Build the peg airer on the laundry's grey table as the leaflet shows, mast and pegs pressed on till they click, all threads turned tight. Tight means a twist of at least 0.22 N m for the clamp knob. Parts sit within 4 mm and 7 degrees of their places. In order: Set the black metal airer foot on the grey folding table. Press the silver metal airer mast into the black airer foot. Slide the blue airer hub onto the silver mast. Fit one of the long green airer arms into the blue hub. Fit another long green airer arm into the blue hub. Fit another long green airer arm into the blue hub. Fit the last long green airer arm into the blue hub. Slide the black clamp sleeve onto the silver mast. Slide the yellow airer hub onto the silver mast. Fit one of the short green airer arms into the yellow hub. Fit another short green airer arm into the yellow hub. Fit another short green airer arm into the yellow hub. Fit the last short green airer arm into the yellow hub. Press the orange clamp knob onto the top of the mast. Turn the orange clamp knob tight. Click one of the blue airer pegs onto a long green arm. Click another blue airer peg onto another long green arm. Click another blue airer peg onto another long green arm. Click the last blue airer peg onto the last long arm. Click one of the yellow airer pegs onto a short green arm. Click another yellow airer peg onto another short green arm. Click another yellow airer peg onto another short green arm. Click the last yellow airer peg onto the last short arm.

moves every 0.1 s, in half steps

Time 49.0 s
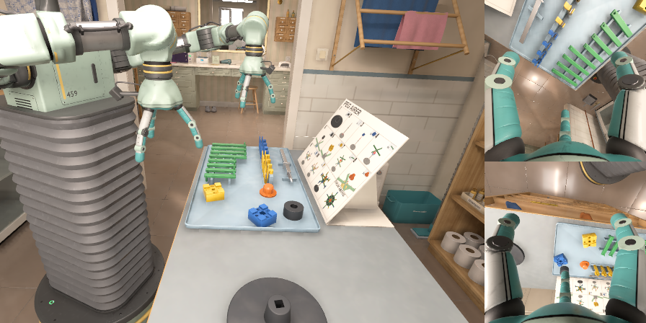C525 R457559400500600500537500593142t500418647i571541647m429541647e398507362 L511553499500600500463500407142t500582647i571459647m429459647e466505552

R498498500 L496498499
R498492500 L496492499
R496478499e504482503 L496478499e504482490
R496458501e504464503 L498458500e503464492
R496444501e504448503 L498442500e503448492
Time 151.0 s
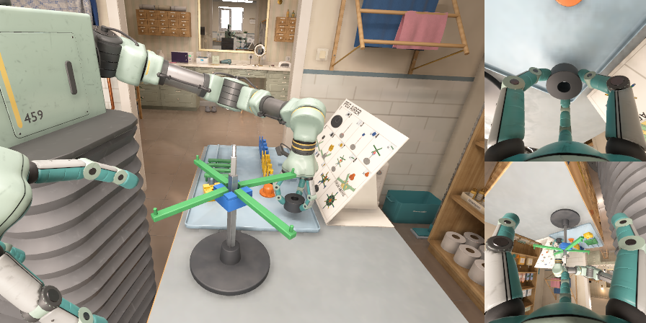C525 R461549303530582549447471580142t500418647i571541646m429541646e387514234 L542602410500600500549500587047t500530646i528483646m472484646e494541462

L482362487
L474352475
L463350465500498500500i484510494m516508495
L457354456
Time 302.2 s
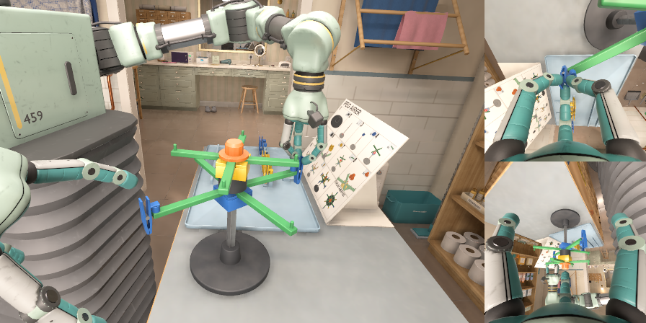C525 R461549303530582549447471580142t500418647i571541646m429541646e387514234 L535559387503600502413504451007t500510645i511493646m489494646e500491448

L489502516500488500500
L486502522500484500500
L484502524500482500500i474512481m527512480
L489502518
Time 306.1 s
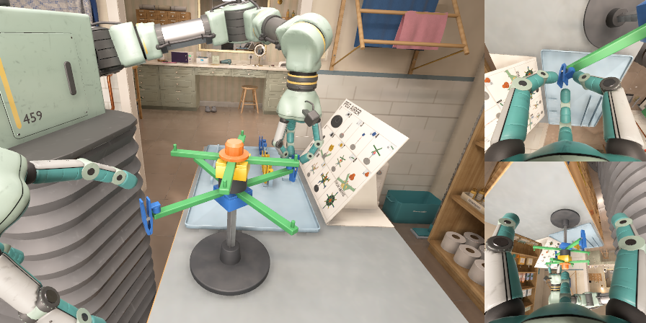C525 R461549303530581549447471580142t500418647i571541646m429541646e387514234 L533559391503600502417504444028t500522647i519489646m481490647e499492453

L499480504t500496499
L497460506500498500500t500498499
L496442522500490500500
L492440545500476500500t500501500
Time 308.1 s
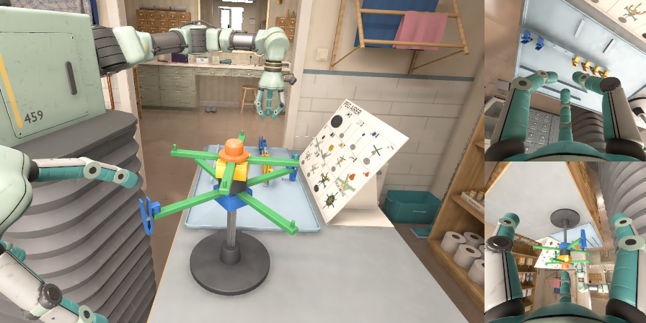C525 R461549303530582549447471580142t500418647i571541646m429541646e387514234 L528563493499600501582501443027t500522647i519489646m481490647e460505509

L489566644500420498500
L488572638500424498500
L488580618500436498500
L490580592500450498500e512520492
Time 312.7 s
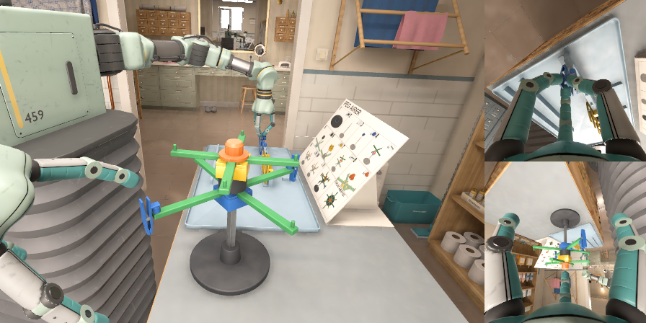C525 R461549304530582549447471580142t500418647i571541646m429541646e387514234 L526591523501600500600499502008t500511646i512494646m489495646e458514510

L508384479500494500500
L518372452500484500500
L532374422500474500500
L541386395498466500500
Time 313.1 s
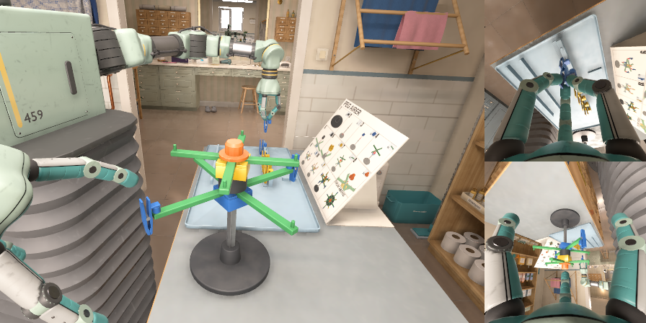C525 R461549304530582549447471580142t500418647i571541646m429541646e387514234 L530570514501600500599499513008t500511645i512493646m489494646e458509510

L545398380498460500500
L545410368498456502500e554452459
L542418363500454502500e557454453
L537424356498452500500e564456448
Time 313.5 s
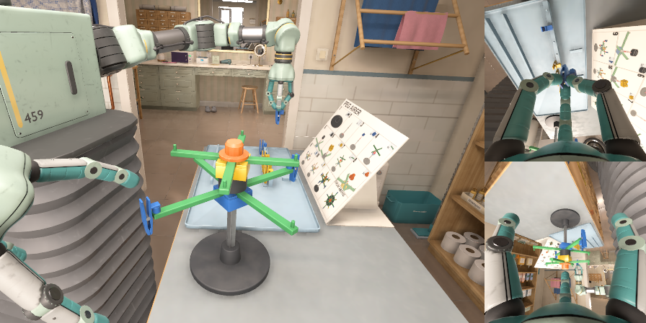C525 R462549303530582549447471580142t500418647i571541646m429541646e387514234 L538555491501600499592499538008t500511645i512493646m489494646e466501504

L534430354498450500500
L530438351498450500500
L526442348498448500500
L523448346498448500500
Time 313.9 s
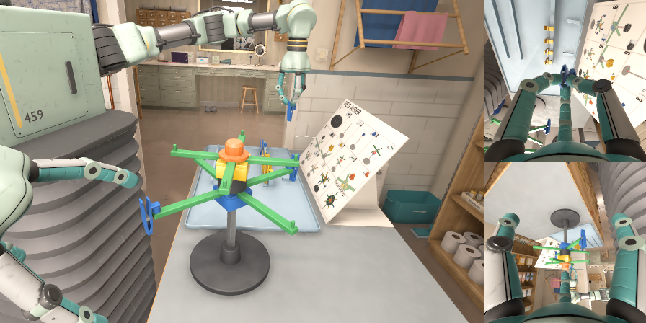C525 R461549303530582549447471580142t500418647i571541646m429541646e387514234 L543544465502600499577499564008t500511645i512493646m489494646e476495495

L519450343498448500500
L513454342498448500500
L509458341498446500500t500491495i482507490m518507489
L505462341496446497500
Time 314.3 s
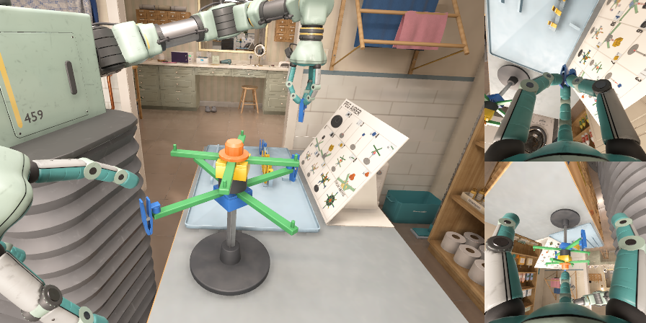C525 R461549303530582549447471580142t500418647i571541646m429541646e387514234 L546537437502600499553499585008t500511645i512493646m489494646e486491481

L501466340496446497500
L496470339496446497500
L492474338498446500500
L487478339498444500500
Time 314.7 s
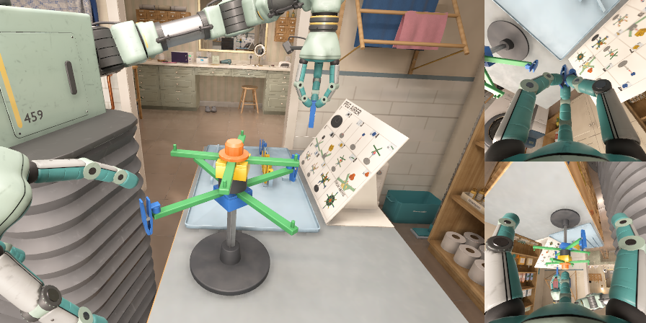C525 R461549303530582549447471580142t500418647i571541646m429541646e387514234 L545533412504600499527500596008t500511645i512493646m489494646e495488463

L485480339498444500500
L479486340496444499500
L473492339496446499500
L469498342496446497500
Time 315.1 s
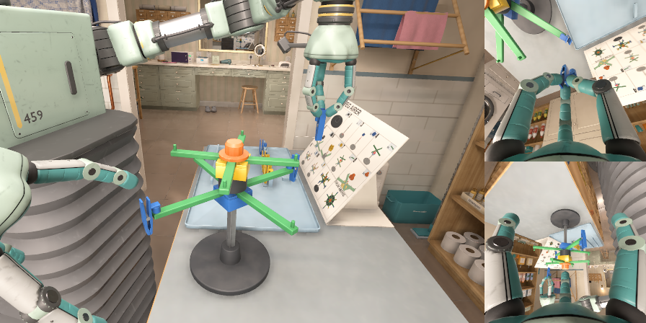C525 R461549303530582549447471580142t500418647i571541646m429541646e387514234 L542530384504600499493501600008t500511645i512493646m489494646e500487441

L464504344498446498500
L460512345498448498500t500491496m519506489
L455522348498448500500
L450538353496450499500
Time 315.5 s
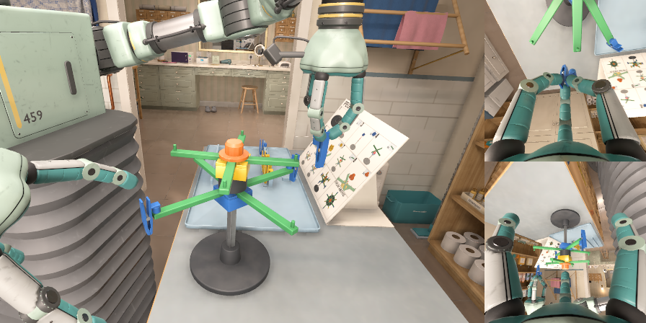C525 R461549303530582549447471580142t500418647i571541646m429541646e387514234 L535533353505600500459502591008t500510646i512493646m490494646e500489417

L448556365496454499500
L454574391496462497500
L463582420498472498500
L476576453498482498500
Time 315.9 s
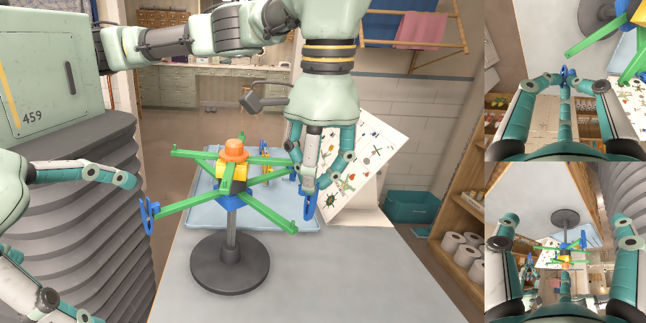C525 R461549303530581549447471580142t500418647i571541646m429541646e387514234 L527546334506600501440503580008t500510646i512493646m490494646e497497399

L485558479
L492534497
L496514501
hold
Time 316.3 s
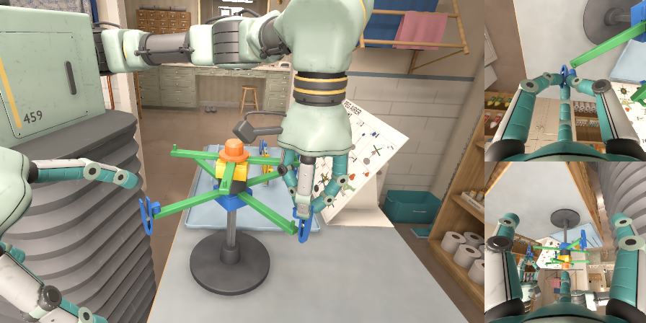C525 R461549303530582549447471580142t500418647i571541646m429541646e388514234 L526552332506600500438504578008t500510646i512493646m490494646e498503397

Li481506489
hold
hold
hold
L499498508
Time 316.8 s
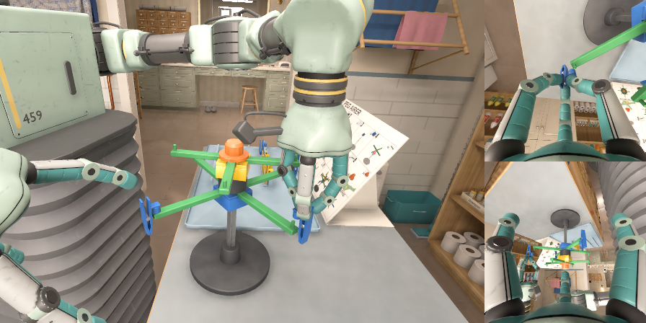C525 R461549303530581549447471580142t500418647i571541646m429541646e387514234 L526552332506600500438504578008t500510646i512493646m489494646e498503397

L498498510
hold
hold
hold
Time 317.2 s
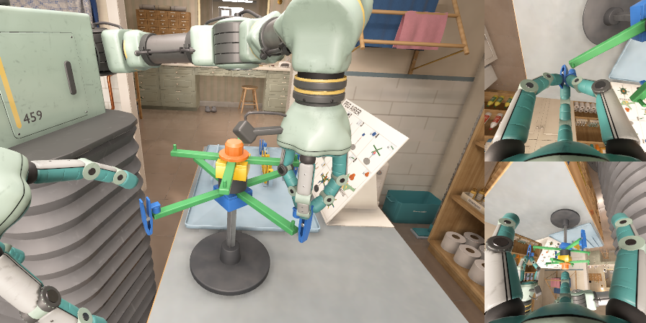C525 R461549303530581549447471580142t500418647i571541646m429541646e387514234 L527552332506600500438504578008t500510646i512493646m489494646e498503398

L497498504
L495504507499500504500
L492510511499502506500
L492514511
L495512507t500493496m519506489
